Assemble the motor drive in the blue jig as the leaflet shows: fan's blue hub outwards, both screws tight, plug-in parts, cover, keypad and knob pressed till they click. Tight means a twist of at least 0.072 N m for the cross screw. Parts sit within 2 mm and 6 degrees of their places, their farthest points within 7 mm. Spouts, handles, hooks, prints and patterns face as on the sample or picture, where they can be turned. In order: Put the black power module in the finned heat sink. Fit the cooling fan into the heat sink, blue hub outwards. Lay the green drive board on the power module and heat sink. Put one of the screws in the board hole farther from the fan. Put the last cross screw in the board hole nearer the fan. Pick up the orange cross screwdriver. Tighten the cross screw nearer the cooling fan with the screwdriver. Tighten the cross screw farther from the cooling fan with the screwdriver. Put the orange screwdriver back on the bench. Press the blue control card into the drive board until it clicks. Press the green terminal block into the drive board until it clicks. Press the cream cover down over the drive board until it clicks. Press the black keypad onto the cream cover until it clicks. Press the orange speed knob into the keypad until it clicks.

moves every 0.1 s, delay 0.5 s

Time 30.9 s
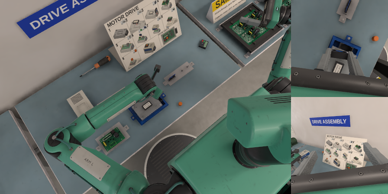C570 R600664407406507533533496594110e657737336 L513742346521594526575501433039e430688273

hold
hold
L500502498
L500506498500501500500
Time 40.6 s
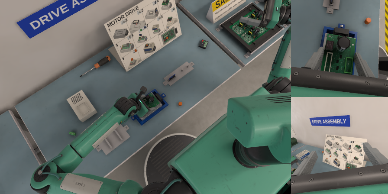C570 R600664407406507533533496594110e657737337 L505752334546581537562501421071e422693243

hold
L499499498
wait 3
L500502499
L500505499500499500500
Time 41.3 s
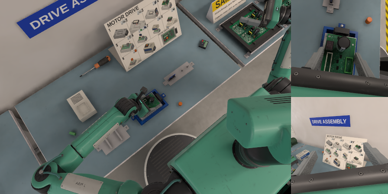C570 R600664407406507533533496594110e657737337 L505752334546581537562502421071e421693243

L500506499
L500504499
L500501499500500500500
hold
hold
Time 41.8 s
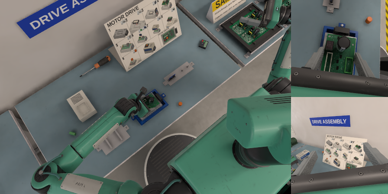C570 R600664407406507533533496594110e657737337 L504753334546581537562502421071e422694243

L500503499
L500505499
L500504498
hold
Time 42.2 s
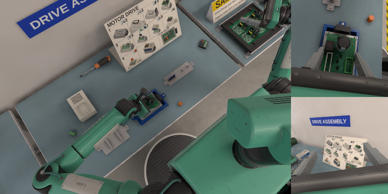C570 R600664407406507533533496594110e657737337 L504755334545581537562501422071e422694243

hold
L500500499500500500510
L500500499500500500508
hold
hold
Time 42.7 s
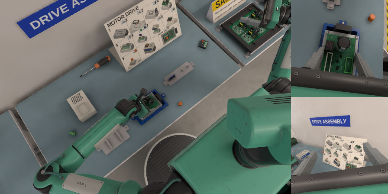C570 R600664407406507533533496594110e657737337 L504756334545581537562501422071e422695242

L500498499
L500493499
L500487499
L500479499
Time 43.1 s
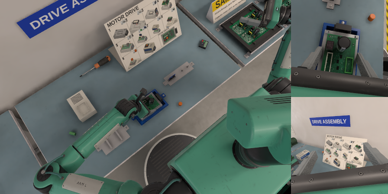C570 R600664407406507533533496594110e657737337 L504757334545581537562501422079e422695243

L500475499
L500478499
L500484498
L500491498
hold
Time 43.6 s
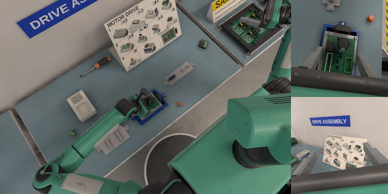C570 R600664407406507533533496594110e657737337 L504752334545581537562501422079e421693243

hold
R497505497501499497460 L495494498500499500500
R493512495501497494460 L488489496500497500500e495491490
R488520493502494490460 L475488491501493500500e492486476
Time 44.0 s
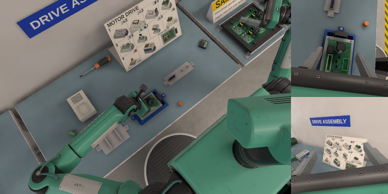C570 R600664407406507533533496594110e657737337 L504745334545581537562501422079e420690243

R484526491502493487460 L463490487501489499500e491485463
R482529490502492485460 L454493485501487499500e492485455
R481529490503491484479 L451495484501486499500
R481529491503491483500 L450496483500486499500
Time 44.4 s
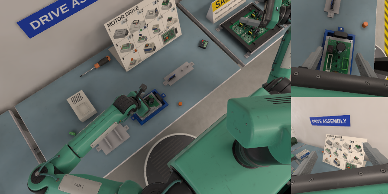C570 R599666406406509532531494595091e658737336 L503743333545581538563501423079e419688241

R482529491502492483500 L450497484501486499500
R483529491502492483500 L450498484501486499500
R483528490502492483500 L450498484501485499500
R483527491502492483500 L450498484501485500500e505485466
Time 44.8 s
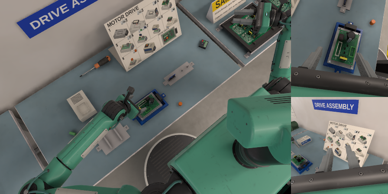C570 R592678403406527522519486597020e662735336 L486739328539580546575501434079e416682222

R484527491501493483500 L450499483501486500500e505482469
R484528492501493483500 L449499483501486500500e506484471
R484528492501493482500 L450498484501486500500
R484527492501493482500 L453497485501487500500
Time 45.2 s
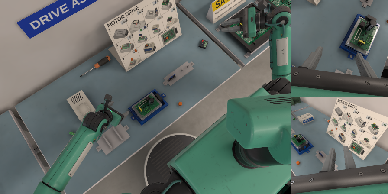C570 R584691400414550512502480598020e668729339 L464738321530579554588500452079e417676203

R485527492501493483500e499478529 L458497486501488500500
R485528492501494483500e493481529 L469498489500491500500
R485529492501495482500e488485530 L480498493500494500500
R486530493501495482500e481490530 L490498497
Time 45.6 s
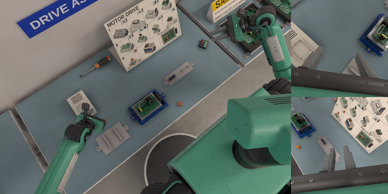C570 R576703396429570504486480597020e673720349 L442738313517577561596501472079e420669190

R486531493501495482500e473499527
R485533493501495482500e469502525
R484537492501495483500e469501523
R485542492501496483500e470500521
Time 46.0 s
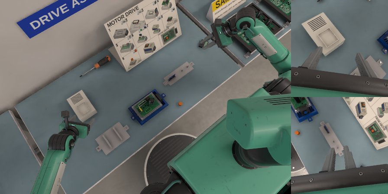C570 R569716393450587499471484595020e670711361 L426737308508577563599500487079e422666185

R487546492502496483500e469504516
R490547495502497487500
R492544496501498491500
R497534497
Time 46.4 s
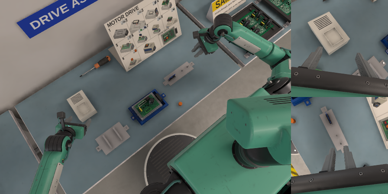C570 R561733390479598498460493591020e658711372 L424737308507577564599500488079e423666184

R500522498500500499500
R501510499
R501503499500500500500
hold
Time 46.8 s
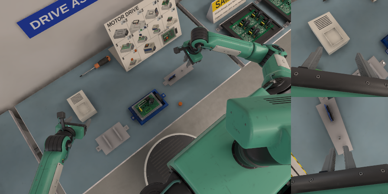C570 R556750388498600500456499590020e647714375 L424737308507577564599500488079e423666184

hold
hold
hold
R501498499 L502499499
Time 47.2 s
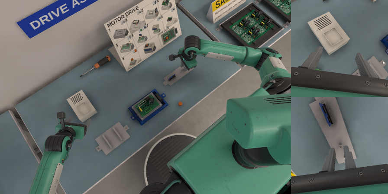C570 R555759388500600500456501590020e647716374 L425737308507577564599500488079e423666184

L502499500
L502499500
R502499500
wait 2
R500504500
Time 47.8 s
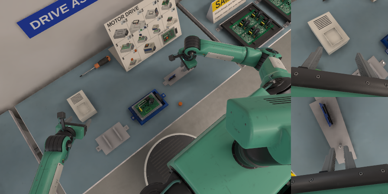C570 R555759387500600500455501590020e647716374 L425737308507577564599500488079e423666184

R500509500
R500511500501500500500
R500509501
hold
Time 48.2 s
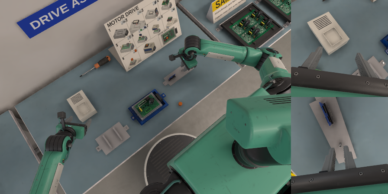C570 R556758388500600500456501590020e647716374 L425737308507577564599500488079e423666184

R501501500
hold
hold
R501499499500500500487
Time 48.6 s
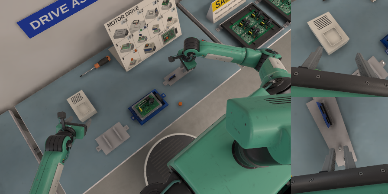C570 R555763388501600500455500590020e647717373 L425737308507577564599500488079e423666184

hold
hold
hold
R501498500
R501491500500500500497
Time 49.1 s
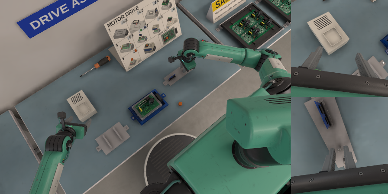C570 R555763388501600500455500590014e647717373 L425737308507577564599500488079e423666184

R500482499
R495471492e492493511
R488463484500501500500e486483521
R481463476e479477527
R476467469e471477527
